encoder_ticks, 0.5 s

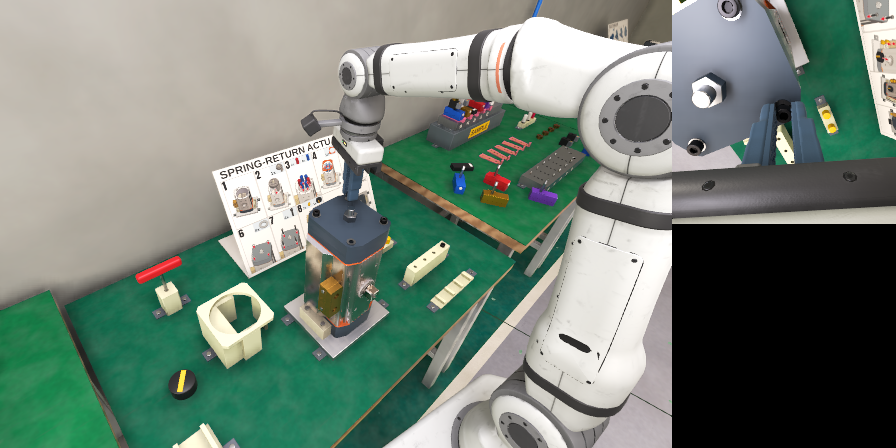R joints -3 8 102 0 71 -77, 512 26 1045, 0 0 -100, 99 -17 0, 12. Torso joints 393. Base. Camera 59 390 1451, 61 -46 -65, -54 -84 8
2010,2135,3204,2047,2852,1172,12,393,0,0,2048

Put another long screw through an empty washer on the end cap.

2011,2137,3203,2047,2853,1868,8,393,0,0,2048
